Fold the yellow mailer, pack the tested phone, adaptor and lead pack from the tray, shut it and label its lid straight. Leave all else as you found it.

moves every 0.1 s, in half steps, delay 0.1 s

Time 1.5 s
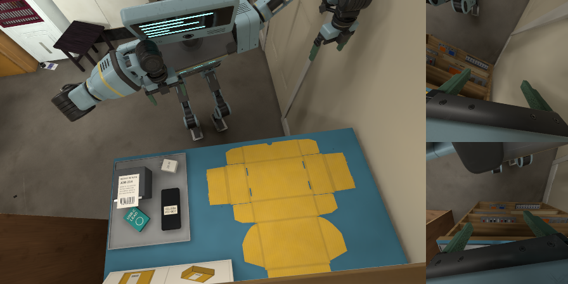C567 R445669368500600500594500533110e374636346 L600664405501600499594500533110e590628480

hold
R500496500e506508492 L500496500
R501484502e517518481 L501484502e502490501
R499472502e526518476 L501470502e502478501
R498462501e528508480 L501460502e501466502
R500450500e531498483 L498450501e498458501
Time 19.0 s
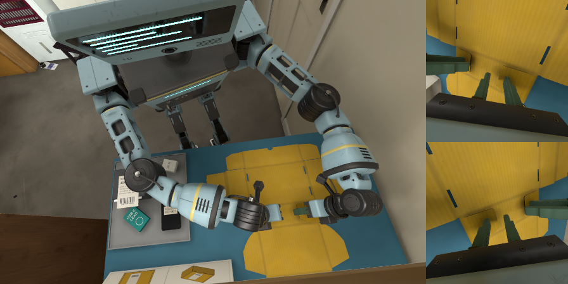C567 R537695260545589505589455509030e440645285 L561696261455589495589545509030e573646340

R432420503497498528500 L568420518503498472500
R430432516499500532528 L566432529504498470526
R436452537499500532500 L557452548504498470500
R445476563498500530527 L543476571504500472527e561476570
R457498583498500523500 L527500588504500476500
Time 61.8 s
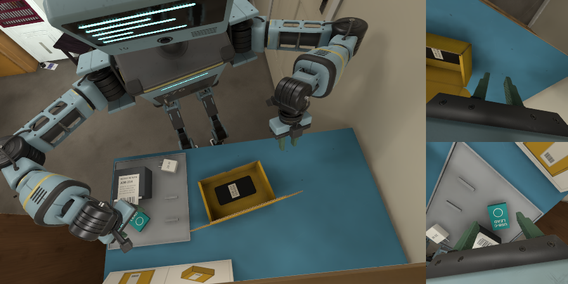C567 R418681254500600501444501417081e354624296 L551668311511594468595500532032e596627386

R500502500
hold
R500506500
R504538499e503506497
R508570500500502500497e503516495
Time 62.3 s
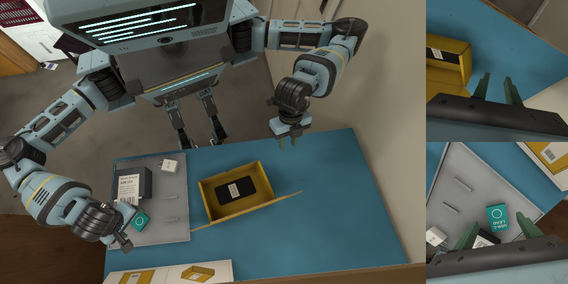C567 R418683254500600500444500417081e354625296 L551668311511594468595500532032e596627386

R506574500e505522495
R502560501
R500534500
hold
R500500500
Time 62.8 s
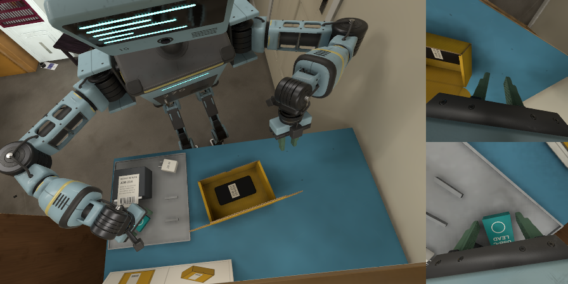C567 R419698254500600501443500418078e355630295 L551668311511594468595500532032e596628386

R500500500498500501484
hold
hold
hold
R500500500502500499484
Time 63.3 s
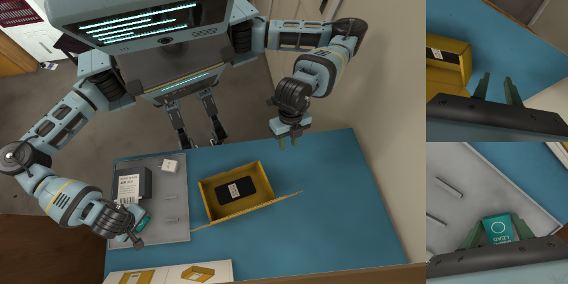C567 R419698254499600500443500418062e355630295 L551668311511594468595500532032e596628386

hold
R500502500
hold
hold
R500502500500500500490
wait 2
R510464476
R519426457
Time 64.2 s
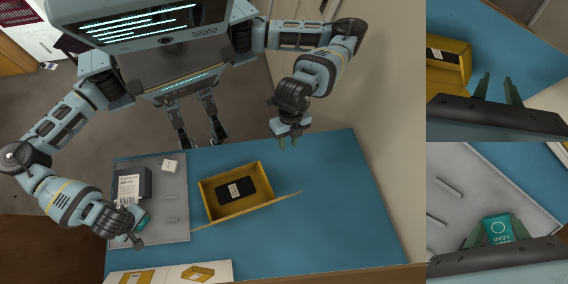C567 R419698254500600500443500418054e355630295 L551668311511594468595500532032e596628386

R521402463
R520404482500494500500
R537428514498476501500e522462496
R560458543498454501500
R575482560500442500500
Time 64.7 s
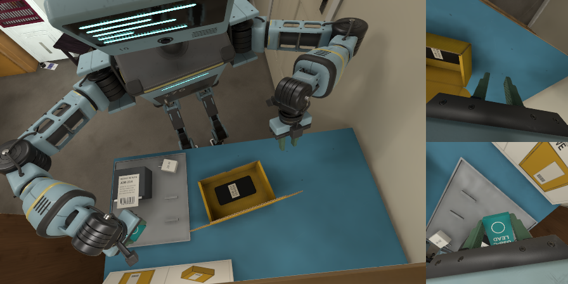C567 R424677247500600500446500416054e362621292 L551668311511594468595500532032e596627386

R582496564502438499500
R583502566500438500500
R583502566500440500500
R586502561500448500500e562490483
R590504554502456499500e572486484
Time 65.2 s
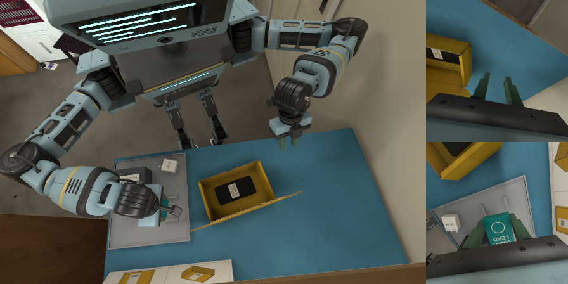C567 R448674266500600500505500400054e374619288 L551668311511594468595500532032e596627386

R594504546502468499500
R596504537499480498500
R600504530499490498500
R603502527
R603504525
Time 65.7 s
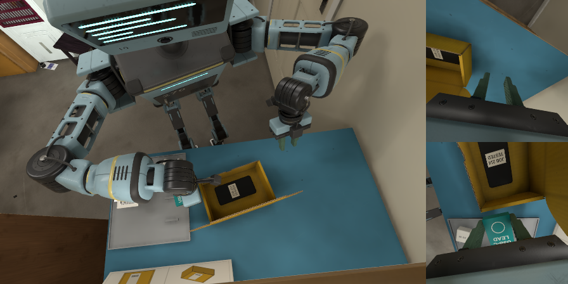C567 R474675278500600500532500405054e397617284 L551668311511594468595500532032e596627386

R602504523
R604504523e603502519
R604504523e605502526
R602502523e601502534
R600506524
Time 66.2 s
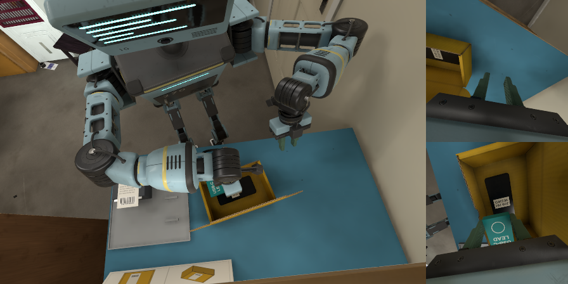C567 R502676285500600500531501405054e425618288 L551668311511594468595500532032e596628385

R581528515
R557554505
R530570496
R510578491
R502562493
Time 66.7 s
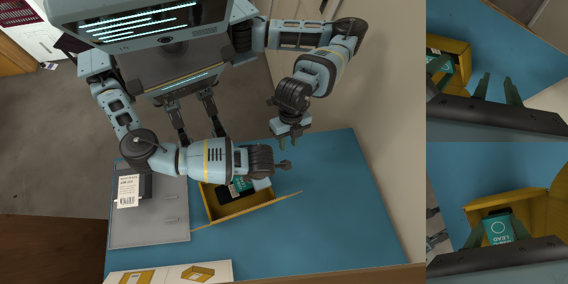C567 R521686289500600500532500405054e445626296 L551668311511594468595500532032e596627386

R501542496
R499520498
hold
hold
R500500500500500500514
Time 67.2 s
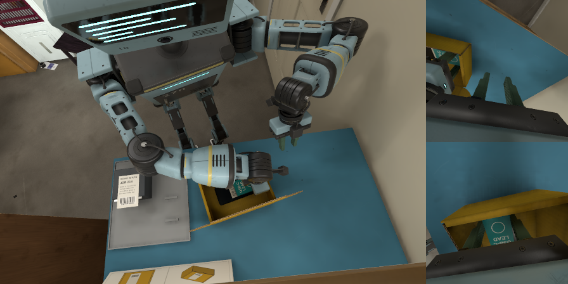C567 R522696288500600500532500405054e445631296 L551668311511594468595500532032e596627386

hold
R500498500
R500496500
R500494500
R500486500
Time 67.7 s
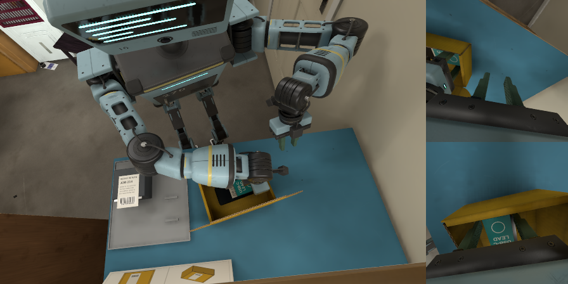C567 R522696288500600500532500405068e445631296 L551668311511594468595500532032e596627386

R499450502
R492416502
R470414498
R442436492
R417464484
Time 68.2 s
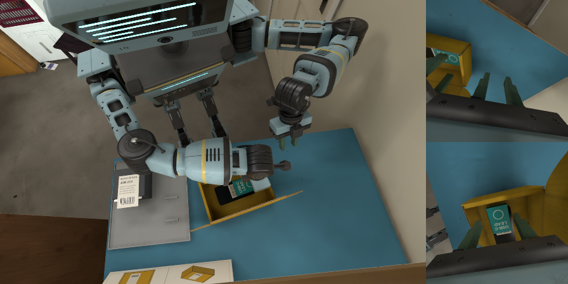C567 R520683288500600500532500405068e442623295 L551668311511594468595500532032e596627386

R401486480
R394496478
R392498478e393488474
R392500478
R395500480
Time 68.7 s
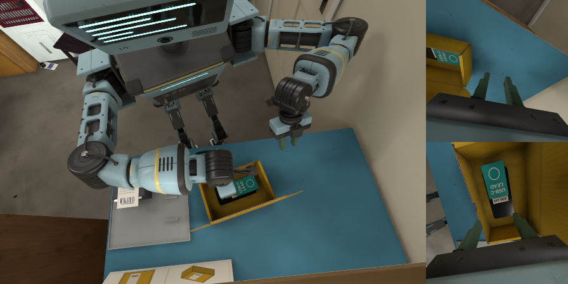C567 R492676282500600499532499405068e415618286 L551668311511594468595500532032e596627386

R392500487502502501500
R393498497501506502500
R400496520501516502500
R408496543502526501503e407490518
R421494566502536499500e419484523
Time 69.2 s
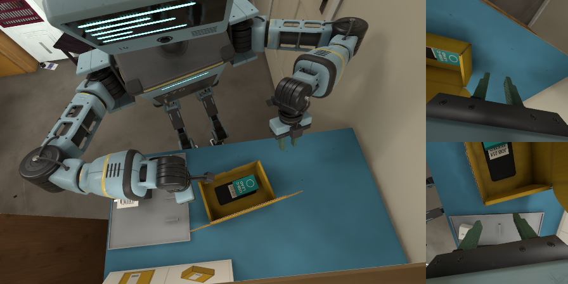C567 R464675281500600500526500403068e386618285 L551668311511594468595500532032e596627386

R432494582500540500500
R436496589501542502500
R443504585502542501500
R458528564502532501500
R476550540501520502500e488514501
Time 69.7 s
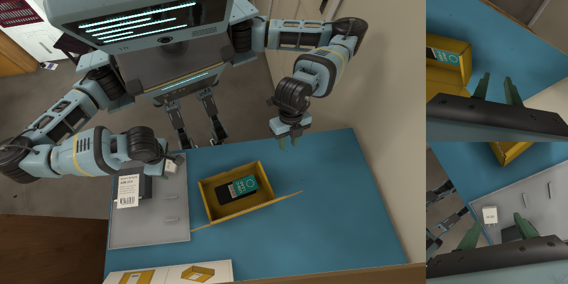C567 R444674302501600500490500401071e367615291 L551668311511594468595500532032e596627386

R489540520e493510498
R497512505502502499500
hold
hold
R506536498
